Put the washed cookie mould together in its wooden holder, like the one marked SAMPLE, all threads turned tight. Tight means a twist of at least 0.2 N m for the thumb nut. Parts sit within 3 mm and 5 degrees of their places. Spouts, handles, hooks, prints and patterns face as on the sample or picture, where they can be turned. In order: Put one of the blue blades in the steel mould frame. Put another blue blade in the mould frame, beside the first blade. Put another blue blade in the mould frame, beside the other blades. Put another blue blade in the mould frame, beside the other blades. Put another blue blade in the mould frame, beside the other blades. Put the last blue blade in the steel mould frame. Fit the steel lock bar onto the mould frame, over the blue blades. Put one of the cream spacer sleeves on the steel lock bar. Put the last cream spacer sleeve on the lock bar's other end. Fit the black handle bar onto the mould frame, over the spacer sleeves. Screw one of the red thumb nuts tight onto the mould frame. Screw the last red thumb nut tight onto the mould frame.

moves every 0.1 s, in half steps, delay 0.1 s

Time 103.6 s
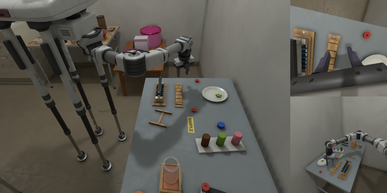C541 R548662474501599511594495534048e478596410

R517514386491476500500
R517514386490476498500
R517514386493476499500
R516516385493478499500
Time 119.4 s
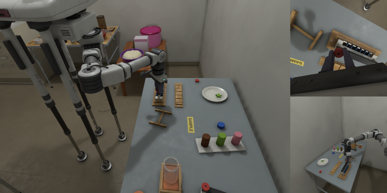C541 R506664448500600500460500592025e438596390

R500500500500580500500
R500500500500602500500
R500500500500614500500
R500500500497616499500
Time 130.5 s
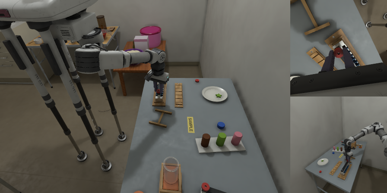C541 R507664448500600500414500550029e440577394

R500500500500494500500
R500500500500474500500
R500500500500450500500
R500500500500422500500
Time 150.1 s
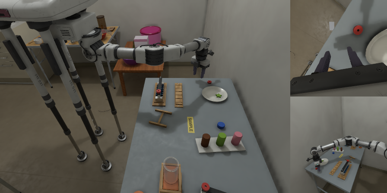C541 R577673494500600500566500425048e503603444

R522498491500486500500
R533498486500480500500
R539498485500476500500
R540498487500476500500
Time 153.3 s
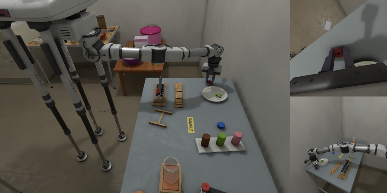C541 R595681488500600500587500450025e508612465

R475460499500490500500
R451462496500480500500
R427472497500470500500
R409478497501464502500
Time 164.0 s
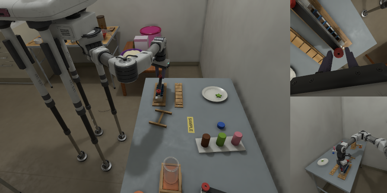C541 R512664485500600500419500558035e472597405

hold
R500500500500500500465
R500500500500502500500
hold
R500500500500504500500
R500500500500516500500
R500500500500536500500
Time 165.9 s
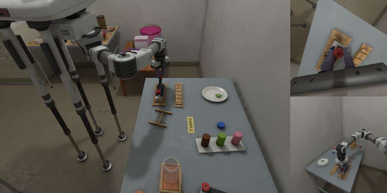C541 R512664485500600500597500526025e472592405

R500500500498618501500
R500500500498618501500
R500500500500618500500
R500500500500618500500
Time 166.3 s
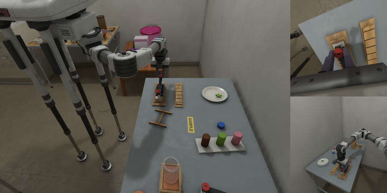C541 R512664485500600500590500456025e472591406

R500500500500618500500
R500500500498618501500
R500500500498618501500
R500500500500618500500
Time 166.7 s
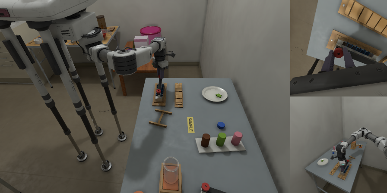C541 R512664485500600500520500402025e472588406

R500500500499618498500
R500500500497618499500
R500500500498616501500e501494502
R500500500498616501500
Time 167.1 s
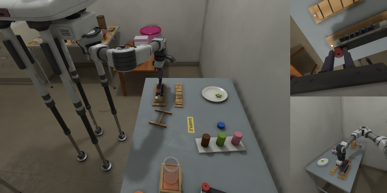C541 R512664485500600500451500413025e472585407

R500500500498618501500
R500500500498618501500
R499500498498608501500
R499500498498592501500
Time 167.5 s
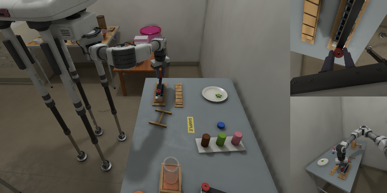C541 R512664485500600501403500475025e472582408

R499500498498564501500
R500500500498532501500
hold
hold
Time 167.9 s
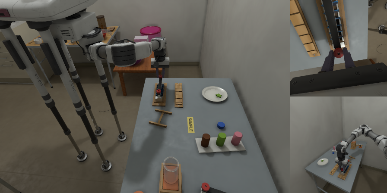C541 R512664485500600500401500513025e472581408

R500500500500498500510
hold
R500500500500498500500
R500500500500494500500
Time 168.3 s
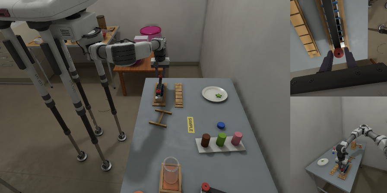C541 R512664485500600500401500512035e472581408

R500500500500474500500
R500500500500450500500
R500500500501420502500
R500500500501398502500
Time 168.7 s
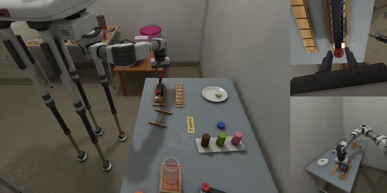C541 R512664485500600500402500480035e472582408

R500500500500386500500
R500500500500384500500
R500500500500382500500e501524493
R500500500502382499500
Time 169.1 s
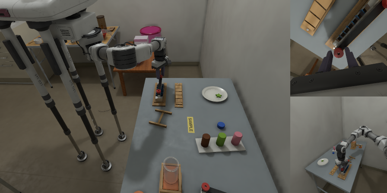C541 R512664485500600500446500416035e472585407

R500500500502382499500
R500500500500382500500
R500500500500382500500
R500500500500382500500
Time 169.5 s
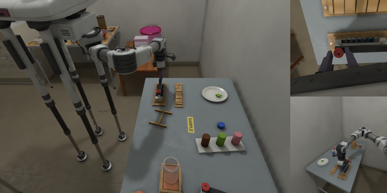C541 R512664485500600500525500403035e472588406

R500500500500382500500
R500500500501382502500
R500500500501382502500
R500500500500382500500e501518497
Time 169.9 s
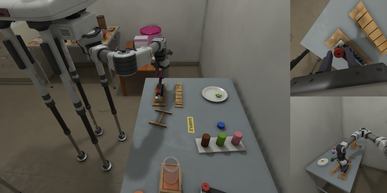C541 R512664485500600500592500461035e472590406

R500500500502382499500
R500500500500384500500
R500500500500384500500
R500500500500382500500
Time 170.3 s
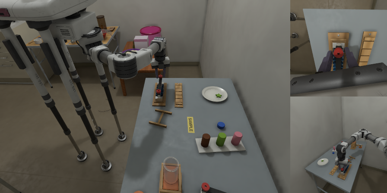C541 R512664485501600500595500530035e472593405

R500500500501382502500
R500500500501382502500
R501500502500382500500
R500500500500382500500e498514496
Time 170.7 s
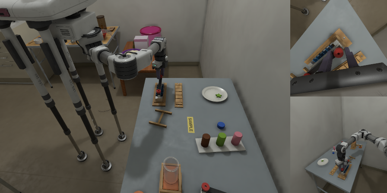C541 R512664485500600500543500590035e472594405

R500500500500382500500
R500502500501382502500
R500500500501382502500
R500500500500386500500
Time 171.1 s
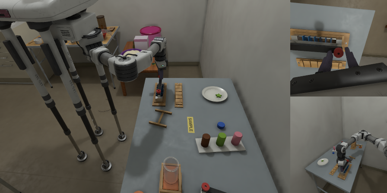C541 R512664485500600500454500589035e472596405

R500500500500400500500
R500500500500420500500
R500500500500454500500
R500500500500482500500
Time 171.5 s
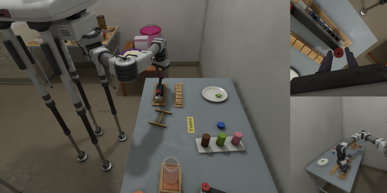C541 R512664485500600500420500559035e472597405

hold
hold
R500500500500502500465
hold
R500500500500502500500
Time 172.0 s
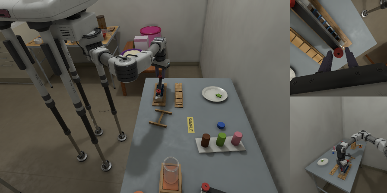C541 R512664485500600500419500559035e472597405

R500500500500506500500
R500500500500526500500
R500500500500550500500
R500500500500580500500
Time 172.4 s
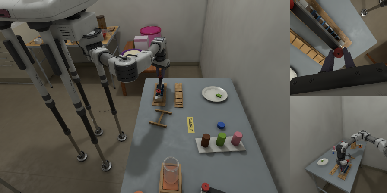C541 R512664485500600500430500572026e472596405

R500500500500602500500
R500500500499614498500e500498500
R500500500499616498500
R500500500500618500500
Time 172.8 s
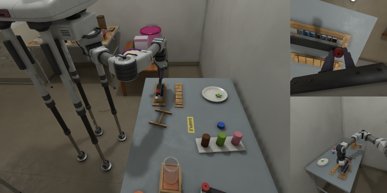C541 R512664485500600501497499600026e472596405

R500500500498618501500
R500500500498618501500
R500500500498618501500
R500500500498618501500
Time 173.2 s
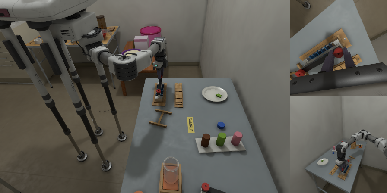C541 R512664485500600501564499577026e471594405

R500500500498618501500
R500500500498618501500
R500500500498618501500
R500500500498618501500e501492502
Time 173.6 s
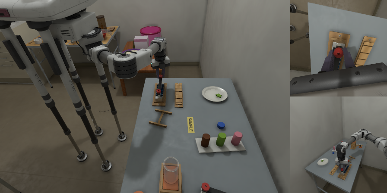C541 R512664485500600501600500496026e472592405

R500500500497618499500
R500500500497618499500
R500500500500618500500
R500500500500618500500
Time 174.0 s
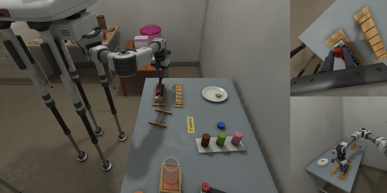C541 R512664485500600500566500424026e472590406

R500500500500618500500e502496504
R500500500500618500500
R500500500498618501500
R500500500498618501500
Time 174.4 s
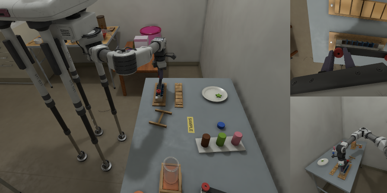C541 R512664485500600500490500401026e472588406

R500500500498618501500
R499500498497618499500
R499500498497618499500
R499500498498618501500
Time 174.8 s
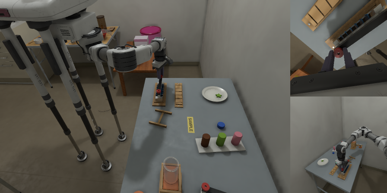C541 R512664485500600500427501432026e472584407

R500500500498614501500
R500500500498600501500
R500500500500580500500
R500500500500546500500
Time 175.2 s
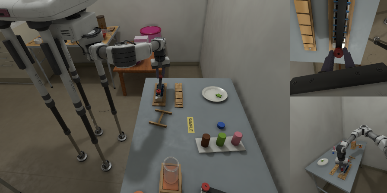C541 R512664485500600500400500499026e472581408

R500500500500518500500
hold
hold
R500500500500500500510
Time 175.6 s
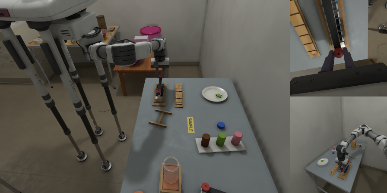C541 R512664485500600500401500512026e472581408

R500500500500498500500e502510499
Re502510499
R500500500501492502500
R500500500501474502500
R500500500500452500500
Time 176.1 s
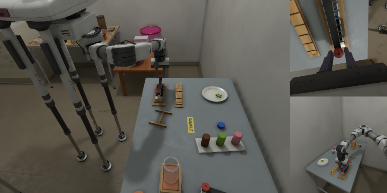C541 R512664485500600500400500505036e472582408

R500500500500422500500
R500500500500398500500
R500500500500386500500
R500500500500382500500
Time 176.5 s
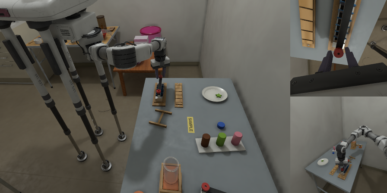C541 R512664485500600500417500444036e472584407

R500500500500382500500
R500500500502382499500
R500500500502382499500e497518495
R500500500501382502500
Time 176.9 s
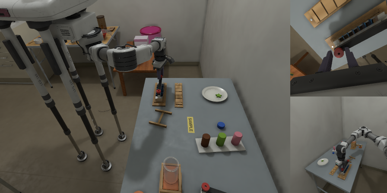C541 R512664485500600500474500403036e472587406

R500500500500382500500
R500500500500382500500
R500500500500382500500
R500500500500382500500e500518496
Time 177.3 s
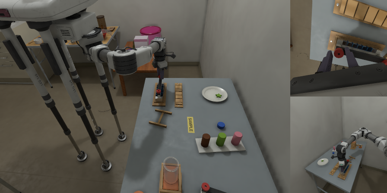C541 R512664485500600500553500415036e472589406

R500500500500382500500
R500500500501382502500
R500500500501382502500
R500500500501384502500
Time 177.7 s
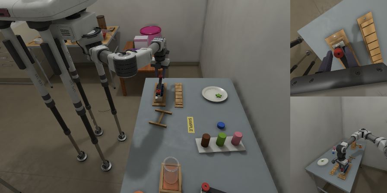C541 R512664485500600500600500491036e472592406

R500500500502384499500
R500500500502382499500
R500500500500382500500
R500500500500382500500
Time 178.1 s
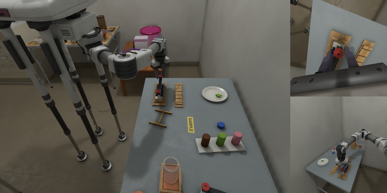C541 R512664485500600500575500566036e472593405

R500500500500382500500e499514498
R500500500500382500500
R500500500500382500500
R500500500501382502500
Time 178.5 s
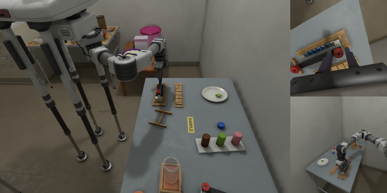C541 R512664485501600500513500599036e472596405

R500500500501382502500
R500500500500386500500
R500500500500400500500
R500500500500420500500
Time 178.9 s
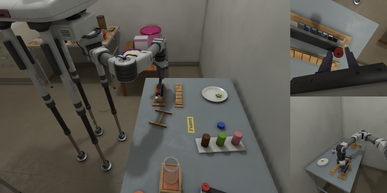C541 R512664485500600500438500579036e472597405

R500500500500454500500
R500500500500482500500
hold
hold
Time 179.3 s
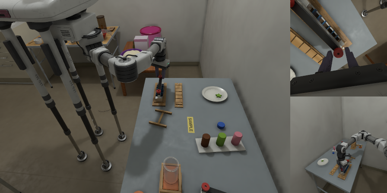C541 R512664485500600500419500558036e472597405

R500500500500502500464
hold
R500500500500502500500
R500500500500506500500
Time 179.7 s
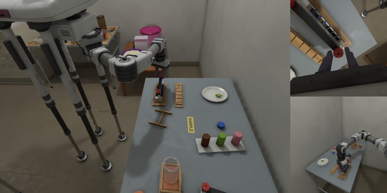C541 R512664485500600500419500559036e472597405

R500500500500526500500
R500500500500550500500
R500500500500580500500
R500500500500602500500e500498500
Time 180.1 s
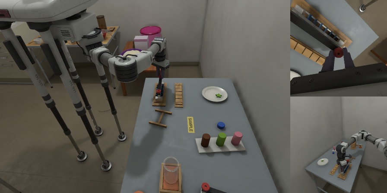C541 R512664485500600501450499586024e472596405

R500500500499614498500
R500500500497618499500
R500500500498618501500
R500500500498618501500
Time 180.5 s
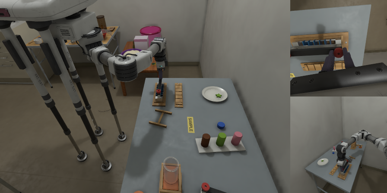C541 R512664485500600501528499596024e472595405

R500500500498618501500
R500500500498618501500
R500500500498618501500e500494500
R500500500498618501500
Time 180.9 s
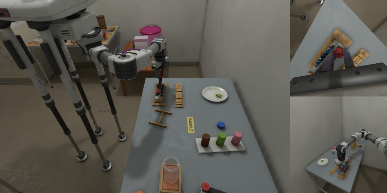C541 R512664485500600501584499554024e472593405

R500500500498618501500
R500500500498618501500
R500500500497618499500
R500500500497618499500e504496504
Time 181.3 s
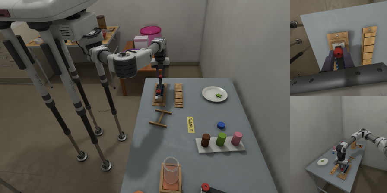C541 R512665485500600500594500466024e472591406

R500500500500618500500
R500500500500618500500
R500500500500618500500
R500500500500618500500
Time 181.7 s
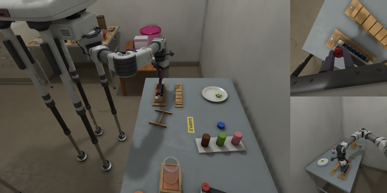C541 R512665485500600500549500413024e472590406

R500500500500618500500
R500500500498618501500
R500500500498618501500
R500500500498618501500
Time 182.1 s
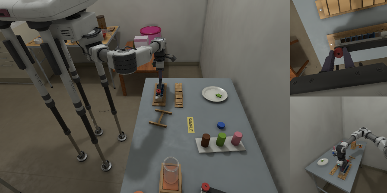C541 R512665485500600500470500405024e472587406

R500500500498618501500
R499500498498618501500
R499500498498618501500e499486503
R499500498498614501500
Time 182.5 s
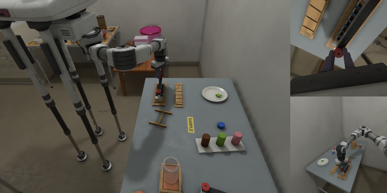C541 R512665485500600501410500457024e472584407

R500500500498600501500
R500500500498580501500
R500500500498548501500
hold
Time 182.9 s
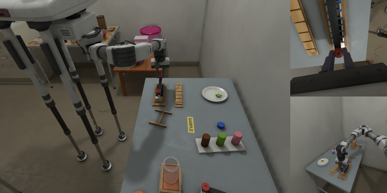C541 R512665485500600500401500512024e472582408

hold
hold
R500500500500498500511
hold
R500500500500498500500
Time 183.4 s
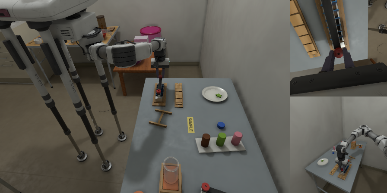C541 R512665485500600500401500512033e472582408

R500500500500494500500
R500500500500476500500
R500500500500454500500
R500500500500426500500e500514496
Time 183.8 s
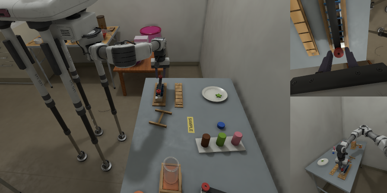C541 R512665485500600500400500490035e472582408

R500500500500404500500
R500500500500392500500
R500500500500388500500
R500500500500388500500
